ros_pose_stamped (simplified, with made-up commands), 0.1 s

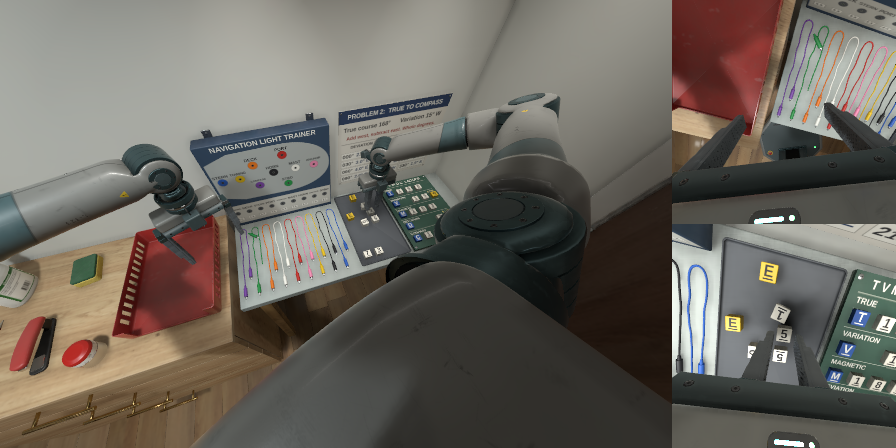R 447 -557 56, 0 0 -100, -34 -94 0, 33. L 559 -21 222, 0 0 -100, 0 -100 0, 128. Base. Camera 109 -52 750, 43 -39 -81, -67 -74 0
right_pose: {position: {x: 0.4468, y: -0.5567, z: 0.0561}, orientation: {x: 0.985, y: -0.172, z: 0.001, w: 0.000}}
right_gripper: {position: 0.0328}
left_pose: {position: {x: 0.5589, y: -0.0215, z: 0.2224}, orientation: {x: -1.000, y: 0.000, z: 0.001, w: 0.001}}
left_gripper: {position: 0.1280}
base: {forward: 0.0000, left: 0.0000, turn_left: 0.000}

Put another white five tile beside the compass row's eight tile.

right_pose: {position: {x: 0.4470, y: -0.5568, z: 0.0518}, orientation: {x: 0.985, y: -0.172, z: 0.002, w: 0.000}}
left_pose: {position: {x: 0.5593, y: -0.0214, z: 0.2222}, orientation: {x: -1.000, y: 0.000, z: 0.000, w: 0.001}}
